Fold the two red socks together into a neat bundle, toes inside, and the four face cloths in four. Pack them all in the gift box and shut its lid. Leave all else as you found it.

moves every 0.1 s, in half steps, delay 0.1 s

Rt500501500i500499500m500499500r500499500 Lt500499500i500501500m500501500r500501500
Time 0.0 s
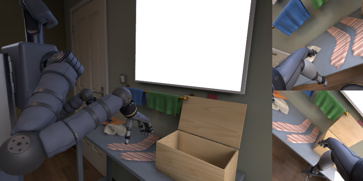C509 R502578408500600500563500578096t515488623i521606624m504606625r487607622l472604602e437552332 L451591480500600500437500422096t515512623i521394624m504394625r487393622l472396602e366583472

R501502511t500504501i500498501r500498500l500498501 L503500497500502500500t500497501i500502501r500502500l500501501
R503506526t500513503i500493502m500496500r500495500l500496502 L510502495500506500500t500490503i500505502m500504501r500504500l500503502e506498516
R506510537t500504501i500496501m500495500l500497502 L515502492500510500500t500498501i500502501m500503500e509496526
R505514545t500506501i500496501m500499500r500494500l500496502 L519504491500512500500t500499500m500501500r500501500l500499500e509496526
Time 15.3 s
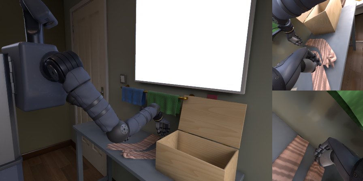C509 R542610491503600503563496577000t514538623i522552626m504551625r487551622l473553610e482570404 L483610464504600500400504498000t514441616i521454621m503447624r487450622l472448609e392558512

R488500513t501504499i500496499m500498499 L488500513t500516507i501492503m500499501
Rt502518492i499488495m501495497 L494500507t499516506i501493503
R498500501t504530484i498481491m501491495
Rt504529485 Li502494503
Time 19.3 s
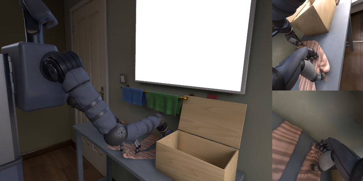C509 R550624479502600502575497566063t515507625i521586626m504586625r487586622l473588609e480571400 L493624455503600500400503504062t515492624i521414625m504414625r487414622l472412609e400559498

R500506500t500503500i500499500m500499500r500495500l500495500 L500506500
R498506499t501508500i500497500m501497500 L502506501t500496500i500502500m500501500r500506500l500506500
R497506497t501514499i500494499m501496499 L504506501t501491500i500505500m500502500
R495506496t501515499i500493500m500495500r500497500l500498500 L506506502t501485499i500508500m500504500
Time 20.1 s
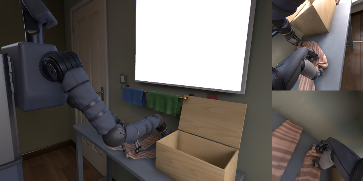C509 R549624478502600502575498566035t516525623i521574624m504576624r487576622l473578609e479572399 L494624455502600500400502504038t515475623i521424625m504420625r487422622l472420609e401559497

R497504497m500495500r500495500l500495500 L506506502t500494499i500506500m500506500r500505500l500505500
R495504494t500506499i500496499m500496500r500496500l500496500 L504506501t500495500i500506500m500506500r500505500l500505500
R495506494i500496499m500496500r500496500l500496500 L504506501t500495499i500506499m500506499r500505500l500505500
R497506497t500506499i500495499m500496500r500496500l500496500 L504508501t500496499i500506499r500505500l500505500
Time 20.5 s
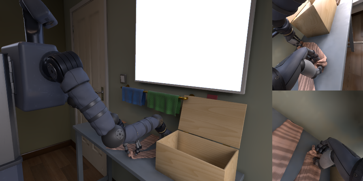C509 R548624477502600502575497566023t516531622i521569624m504570624r487569622l473571609e479572398 L496624455503600499400503504024t516467622i521430625m504427625r487429622l472427609e402558496

R497506497 L504508501t500496499i500506499m500505500r500504500l500504500
R495506494t500505499i500497500m500498500r500498500l500498500 L504506501t500497500
R495506494t500505499i500497500m500497500r500497500l500497500 L506506500t500497500m500503500r500502500l501502500
R501502502 L502502501500500500500t500497500i500503500m500503500r500502500l501503500
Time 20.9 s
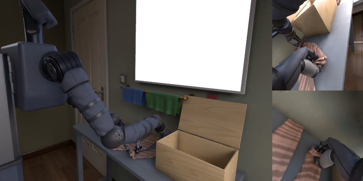C509 R547624476502600502575497566015t516535621i521564624m504567624r487566622l472568609e478573397 L497625455503600500400503504014t516463621i521435624m504431624r487434622l472432609e403558495

Rt500503500i500497500l500497500 Li500504500m500503500r500503500
R500502500t500503500m500498500r500498500 Lt500497500m500503500l500503500
Rt500503500i500498500m500498500r500498500l500498500 L498502499i499504499m500503500r500503500l500503500
Rt500504499i500497500m500497500r500497500l500498500 Lt500497499m500503500
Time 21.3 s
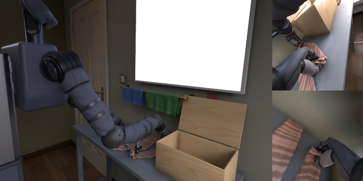C509 R547624477502600502575497566009t516538621i521561624m504564624r487563622l472564609e478573397 L497624455504600500400504504009t516460621i521438624m504434624r487437622l473435609e403558495

Rr500497500l500497500 Lt500499500i500503500m500503500r500503500l500502500
Rt500501500i500499500 Lt500502501i500500501l500502500
Rt500499501m500499501r500498500l500498500 Lt500503501r500502500
Rt500497502i500501501m500500501 Lt500504501r500502500l500502500
Rt500496502l500499500 Li500499501m500500501
Rt500496502i500501501r500498500l500498500 Lt500504502i500498501
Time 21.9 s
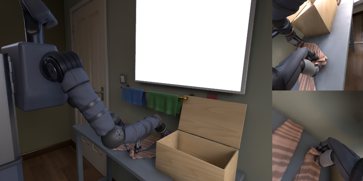C509 R547624477502600502575497566008t516537623i521560624m504561624r487559622l472561609e478573397 L497624455504600500400504504009t516463622i520440624m504437624r487441622l473439609e403558495

Rm500499501
Rr500498500l500498500 Lt500503501r500501500l500501500
Rr500498500 Lm500501500
Rt499500500i500499500m500499500l500498500 Lt500501500i501500500r500501500l500501500
Rt500506498i500496499m500497499 Lt500494498i500504499m500503499
Rt501514495i499492498m500495498 Lt501487496i500507498m500505499
Rt502517493i499491497m500495498r500499500 Lt502483494i499509497m501506498
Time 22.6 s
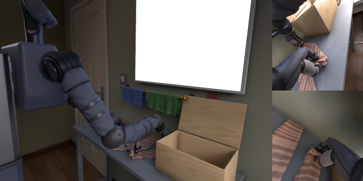C509 R547624477502600502575497566005t516538623i521558624m504558625r487556622l472557609e478573397 L497624455504600500400504504007t515462622i521441625m504438625r487443622l472441609e403558495

hold
Rt501513495i500492497m500497499 Lt502487495i500508497r500501500l500501500
Lm500503499
Rt501513495m500497499r500499500l501499500 Li500509497l500501500
Ri499491497m500496499 Lr500501500l500501500
Rt501513495 Lm500503499
Rr500499500l500499500 Lt501487494r500501500
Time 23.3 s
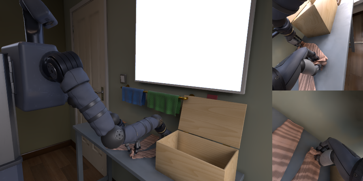C509 R547624477502600502575497566000t516542622i520557624m504556624r487554622l473556609e478573397 L497624455504600500400504504002t516458622i521441624m504442624r487444622l472442609e403558495

Rt501514495
hold
R500502500i500490497l500499500
R500498500500498500500t502514494m500496499r500499500 L498496499
R500490500 L498490501
R498484501501498498500t502515494i499489496m501495498l500499500 L499484504m500503499
R495480503501496498500r500499500 L496480505
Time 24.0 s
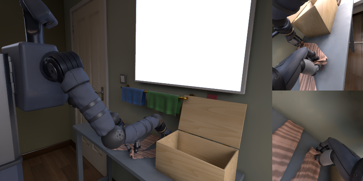C509 R547623477502600502575497566000t516542622i521557625m504555625r487553622l473554609e478573397 L497623455503600500400503504002t516458622i521441624m504442624r487444622l472442609e402558496

R494478505500496500500 L494478507l500501500
R493478508500496500500 L493478510
R491480510500496500500 L493478510
R489482509500496500500 L493482510
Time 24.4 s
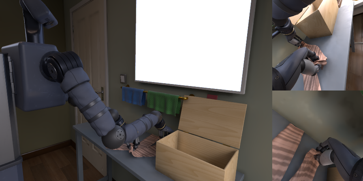C509 R546618478503600502573496569000t516542622i521557625m505555625r487552622l472554609e479572396 L495618457504600500400504504002t516458622i521441624m504442624r487444622l472443609e401557499

R491484510500496500500 L491486510
R491490508 L491490508
R494494505 L496494505
L499498502t501486495i499510497
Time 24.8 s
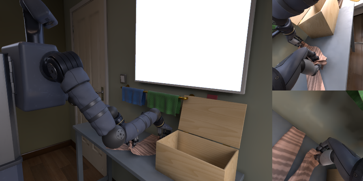C509 R544615480503600502571497570000t516542622i521557625m505555625r487552622l472554609e479572396 L494615459503600500400503504002t516458622i521441624m504442624r487444622l472443609e400557503

hold
Lm500503499r500501500
Li500511496m500504499l500501500
R497496503 L497496503t502485494
R493490508500498500500 L494490507r500501500
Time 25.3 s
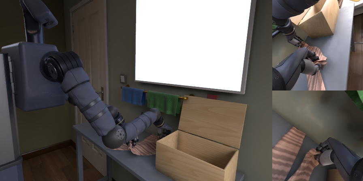C509 R544615480503600502571497570000t516542622i521557625m505555625r487552622l472554609e479572396 L494615459503600500400503504001t516458622i521441625m504442624r487445622l472444609e400557503

R490484514500496500500 L491486510m500504499
R485482514500496500500 L488484513502498501500i499512496r500501500
R482484518502496501500 L485484516m500505498
R479490521502496501500 L485488516500498500500r500501500l500501500
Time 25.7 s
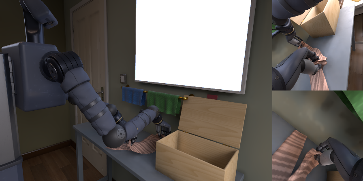C509 R541612483503600503569496572000t516542622i521557625m505555625r487552622l472554609e480572397 L492612462503600500400503503001t516458623i521441625m504442625r487446622l472444609e398556506

R479494523500496500500 L482494520e487496523
R478496525498494499500m500495498 L481496522499498502500
R478496525500494500500 L481498522
R479498523 L482498520500498500500t502484493
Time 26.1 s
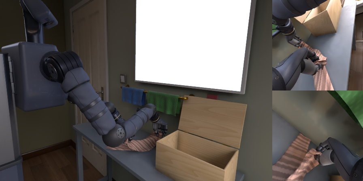C509 R537611488502600503566496575000t516542622i521557625m504555625r487552622l472554609e479572400 L488611466503600500400503502001t516458623i521441625m504443624r487447622l472445609e395556511

R480498519500496500500r500499500l500499500 L484498518
R482498518 L487498515
R488500511500498500500 L490500512
hold
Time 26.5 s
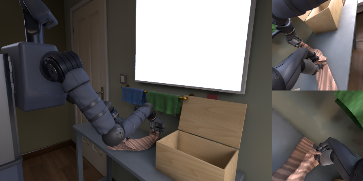C509 R532610492502600503565496576000t516542622i521557625m504555625r487551622l472553609e478573402 L484610470503600500400503501001t516458623i521441625m504443624r487447622l472445609e391556514

R500500500
R500500500 L500500500
hold
hold
hold
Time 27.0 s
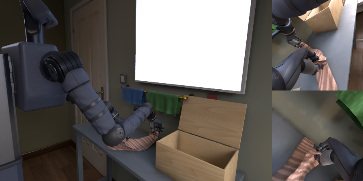C509 R532610493502600503564496576000t516542622i521557625m504555625r487551622l472553609e477573403 L484610470503600500400503501001t516458623i521441625m504443624r487447622l472445609e391556515

R494502505 L496504505500498500500
R489506509 L493506510
R485508514500498500500 L489510516498496499500
R483510516 L487512517
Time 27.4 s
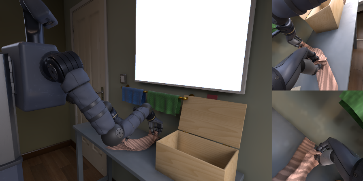C509 R531611494502600503564496576000t516542622i521557625m504555625r487551622l472553609e477573403 L483611472503600500400503500001t516458623i521441625m504443624r487447622l472445609e390557516

R483514516500498500500 L487516515
R483516514 L490518514501498498500
R486518513 L492520512
R486522511 L495520511500500500500
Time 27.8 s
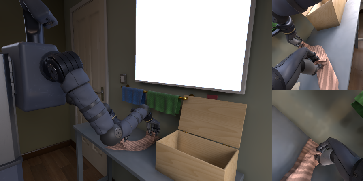C509 R527614497502600503563496577000t516542622i521557625m504555625r487551622l472553609e475574406 L481615475504600500400504498001t516458623i521441625m504443624r487447622l472445609e386558517

R487524509 L495522511
R489522507 L495522509
R492520506 L498520508e498500501
R495516503 L499516504
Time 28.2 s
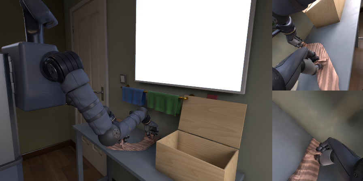C509 R525620499502600503563496577000t516542622i521557625m504555625r487551622l472553609e473575407 L480620477504600500400504498001t516458623i521441625m504443624r487447622l472445609e384560517

R498510501
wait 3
L500500500
hold
hold
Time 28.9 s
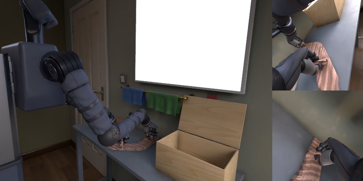C509 R524621500502600503563496577000t516542622i521557625m504555625r487551622l472553609e472576408 L480621478504600500400504498001t516458623i521441625m504443624r487447622l472445609e384560517

hold
R500500500 L500504500
R500502500 L498508499
R502502501t501510496i500491497m500497499r500502500l500502500 L496506499t501490496i500509497m500503499r500498500l500498500
R501498502t500499500i500498499m500502500r500506500l500506500 L496502501t500501500i500502499m500498500r500494500l500494500
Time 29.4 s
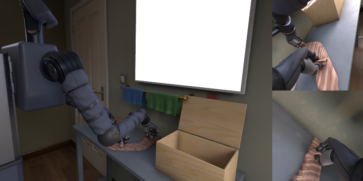C509 R524622499502600503563496577000t516542622i521557625m504555625r487551622l472553609e472576408 L480622478504600500400504498001t516458623i521441625m504443624r487447622l472445609e384560517

R501498502t499493501i500502500m500505500r500508499l501506500 L494500500t500510502i500497500m500495501r500492500l500492500
R501500502t499490502i500504500m500506500r500508500l500507500 L494500500t499510502r500493500l500493500
R503500503t499490502i500504501m500505501r500506500l500506500 L494500500t499514501i500492500m500493500r500492500l500492500
Ri500504501m500504501r500505500l500506500 L494500500t500506500i500496500m500497500r500496500l501496500
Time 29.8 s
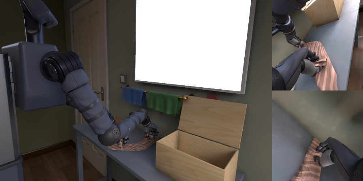C509 R525622500502600503563496577010t515535624i521560625m504560625r487560622l473560609e472576408 L478623478504600500400504498014t515467624i521439625m504438625r487439622l472437609e383560517

R501500502t500497500i500502500l500504500 L494500500t500506500i500495500m500495500r500494500l501494500
R501500504t500498500i500503500m500503500r500503500l500504500 L494500500i500497500
R503500505 L494500500t500505500i500495500m500494500r500494500l500494500
Rt500497500i500503500m500503500r500503500l500503500 L494500500t500503500m500497500r500497500
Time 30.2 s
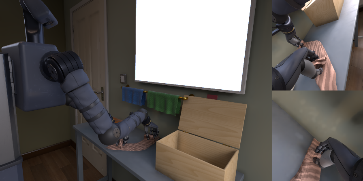C509 R525622501502600503563496577019t515530624i521564626m504564626r487564621l473566609e472575409 L477623478504600500400504498026t515474624i521433625m504433625r487432622l473430609e382561517

R501498502 L494500498t500505500i500495500m500495500r500495500l500495500
R501498502t500497500i500503500m500503500r500503500l500503500 L494498498
R503500503 L494498500t500505500i500495500m500495500r500495500l500495500
R503500503t500497500i500503500m500503500r500503500l500503500 L494500500
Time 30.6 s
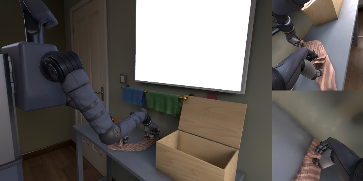C509 R526622501502600503563496577025t515527624i521567626m504567626r487567621l472569609e473575410 L476622478504600500400504498037t515479624i521427625m504427625r487426622l473425609e381561518

R501500502 L494500500t500505500i500495500m500495500r500495500l500495500
R501500502t500497500i500503500m500503500r500503500l500503500 L494500500i500497500r500497500l500497500
R501500502t501497500r500503500 L494500500t501506500i500495500m500495500r500495500l500495500
R501500502t501497500i500503500m500503500r500503500l500503500 L494500500t501503500i500497500r500497500l500497500
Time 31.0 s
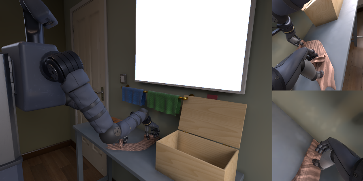C509 R526621502502600503563496577031t514524624i521570626m504570626r487570621l472572609e473575411 L474622478504600500400504498047t514484624i521422625m504422625r487422622l473419609e380561518

R501500502t500497500 L494500500t500505500i500495500m500495500r500495500l500496500
R503500503t500497500i500503500m500503500r500503500l500503500 L494500498l500497500
Rt500497500l500503500 L494500498t500506500i500495500m500495500r500495500l500495500
R501500502t500497500i500503500m500503500r500503500l500503500 L494500500t500503500l500497500
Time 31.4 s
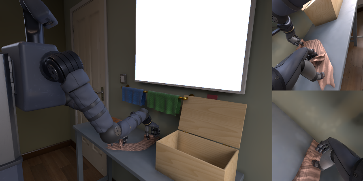C509 R527622503502600503563496577037t515521624i521573626m504573626r487574622l472575609e473574411 L473622477504600500400504498057t515489624i521417625m504417625r487416622l472414609e379561519

R501500502t500497500r500502500l500503500 L494500500t500506500i500495500m500495500r500495500l501498500
R503498503t500497500i500503500m500503500r500503500l500503500 L494500500t500503500l500498499
Rt500497500m500503500 L494500500t500506500i500495500m500495500r500494500l500495498
R501500502i500502500
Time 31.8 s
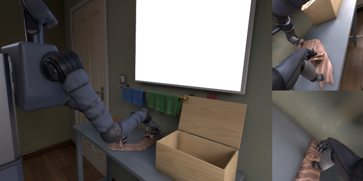C509 R527621503502600503563496577044t515517624i521576626m504576626r487577622l472579609e474574412 L472623478504600500400504498068t515494625i521412625m504412625r487411622l473411609e378562519

Rt500499500 L498500499
hold
hold
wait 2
R499492498m500499500 L502490501t500499500i500503500m501502500r500501500l499499500
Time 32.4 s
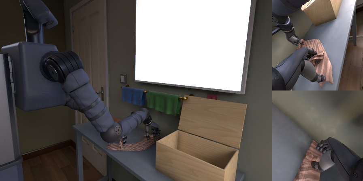C509 R528622504502600503563496577047t515516624i521578626m504578626r487578622l472580609e474574412 L471623477504600500400504498074t515498625i521409625m503409625r487407622l473410609e377562519

R497484495498500499500t500502500i500499500r500497500l500497500 L506482500t500498500m501501500r500507500l499503500
R495484494t500501500r500499500l500499500 L508482500t501490500i500506500m500503500r500508500
R493488494t500501500r500497500l500497500 L510488501t500496500i500506500m500505500r500505500l500505500
R494494492t500505499i500497499m500498499r500495500l500495500 L513494500t500496500i500506500r500504500
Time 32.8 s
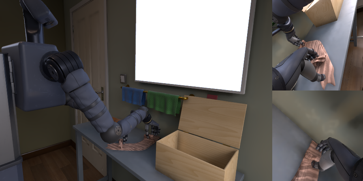C509 R526619502502600502563497577045t515517624i521577626m504577626r487576622l472578609e474574411 L473619478504600500400504498063t515492625i521415625m504412625r487415622l472414609e379561520

R494496492t500503500i500497500m500496500r500498500l500498500 L515498500t500497500i500506500m500505500r500505500l500505500
R492500491t500506499i500497499m500498499r500496500l500497500 L516498501500502500500i500505500m500505500
R491500489t500502500i500498500m500497500r500499500l500499500 L518498501t500493500i500505500m500509500r500505500l500505500
R491500489t500503500m500499500 L519500499t500496500i500505500m500505500r500505500l500504500
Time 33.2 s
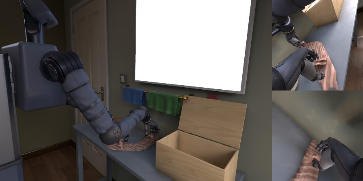C509 R525618501502600502563497577037t515522624i521573625m504574625r487572622l472574609e473575409 L476619478503600500400503499055t515489625i521421625m504418625r487419622l472419609e381560519

R491500489t501508499i500496500m500497500r500499500l500498500 L520500497t500493500i500505500m500505500r500505500l500506500
R489500488t500499500i500499500m500499500 L521500500t500496500i500504500m500505500r500505500e520492495
R489500488t500504500i500498500m500498500r500498500l500498500 L520500502t500496500i500504500m500505500r500505500l500505500
R493500489t499499501i500498500m500497500 L516500501t500496500i500504500m500505500r500505500
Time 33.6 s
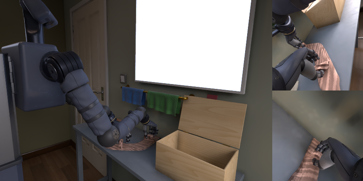C509 R523618498502600502563497577031t515525624i521571625m504572625r487571621l472572609e472576406 L481619478504600500400504499042t515483625i521426625m504425625r487425622l472425609e385559518

R493500489t500502500i500499500m500499500r500498500l501498500 L516500501t500495500i500504500m500505500r500505500l500503500
R492500491t501509498i500495499m500497499r500496500l501496500 L515500500t500495500
R492500491t500501500i500501500m500499500 L513500500t500495500i500503500m500503500r500502500l500502500
R492502491t500505499i500498500m500498500r500497500l500497500 L512502501t500496499r500505500l500506500
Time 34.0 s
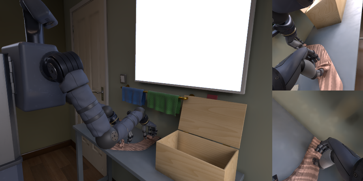C509 R521618496502600502563497577023t516530623i521568624m504569625r487567622l473569609e471577404 L484619478504600500400504499032t516477625i521431625m504431625r487431622l472428609e388558516

R494504492t499495501i500500501r500502500l500502500 L510502501t500490498i500505499m500503499r500506500l500506500
R494504492t500503500i500498500r500499500l500499500 L509502498t500497499i500501500m500501500r500504500
R493504494t500496501i500500501r500502500l500502500 L509504498t500492498i500503499m500502499r500502500
L506502500t499503501i500498501m500500501r500496500l500496500
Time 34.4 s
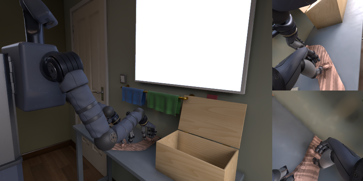C509 R520619494502600502563497577022t515530624i521567625m504568625r487566622l473568609e470578401 L487620478504600500400504499021t516470623i521434625m504433625r487436622l472434609e390557514

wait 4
Lt500501500
hold
R500502500 L500502500
R498506499502498499500 L500506500
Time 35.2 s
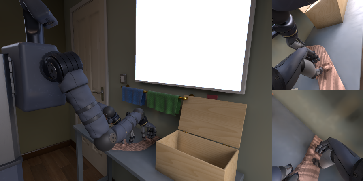C509 R520619494502600502563497577026t515527624i521568626m504568625r487568622l473570609e470578401 L487620478504600500400504499025t515473624i521433626m504433626r487432622l472430609e390557514

R498510499505498497500 L498508499
R499512498505500497500 L498510499
R501508498 L500506500502498501500
R500504500i500500499 L500502500
